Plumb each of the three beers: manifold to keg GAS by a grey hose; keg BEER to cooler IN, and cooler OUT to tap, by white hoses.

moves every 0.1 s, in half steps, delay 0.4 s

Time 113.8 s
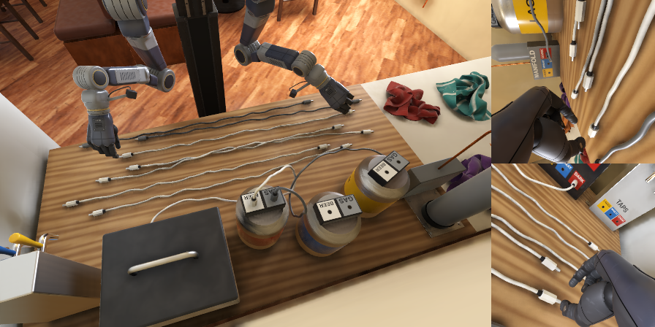C558 R392668367487599502513504401012t515528624i515566625m506543574r490540566l478539559e417663446 L595670420574562524469499595012t514472624i516434626m506456574r490460566l479461559e504660489

R419454506498498529500 L432460501
R413466524494494528500 L432458503500502500500
R411480537492490529500 L435458504499504503500
R417490546490488530500 L438458507498506505500
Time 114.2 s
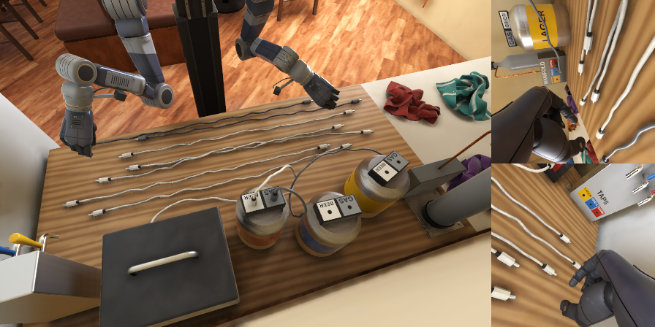C558 R380653359466594509503510401012t515528624i515566625m506543574r490540566l478539559e420659421 L579662418576560526468498595011t514472624i516434626m506457574r490460566l479461559e505658495

R424496547488486529500 L445460509498506505500
R434498541488484524500 L452464508498506505500
R450500531491484521500 L457470506496506506500
R463500521492486518500 L465478503496506506500
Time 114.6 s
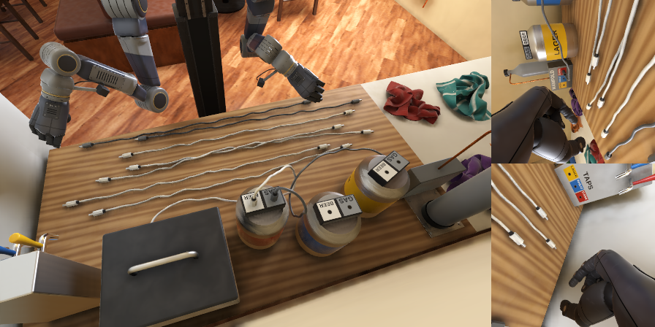C558 R361645363447584504505508400012t515528624i515566625m506543574r490540566l478539559e416659418 L564653418576560525470499595011t514472624i516434626m506457574r490460566l479461559e508658496

R473498513492488514500 L471484503496506506500
R478496509493492509500 L477490502498504505500
R481496505 L484496502499502503500
R486496503 L490498502
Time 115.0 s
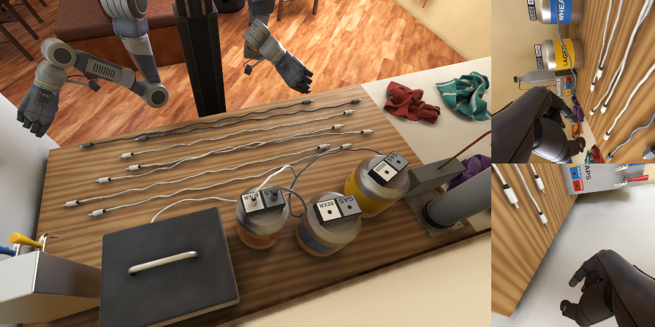C558 R346644370432573490516501401012t515528624i515566625m506543574r490540566l478539559e415661428 L553645419574564519475501597011t514472624i516434626m506457574r490460566l479461559e512659493

R494498502
hold
hold
hold
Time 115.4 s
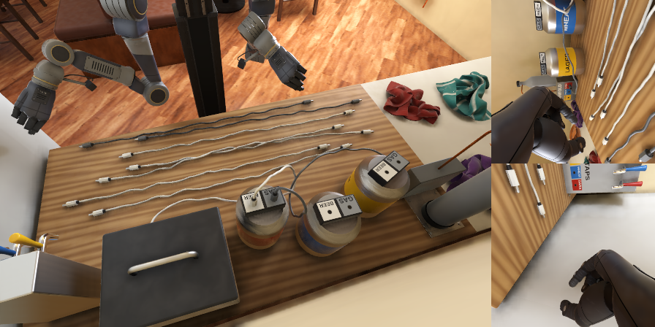C558 R340644372428567483522498402012t515528624i515566625m506543574r490540566l478539559e414662431 L547643419573567515478502597011t514472624i516434626m506457574r490460566l479461559e514660491

R501498502
hold
L501500502
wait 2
B500503500
L501500502 B500512500
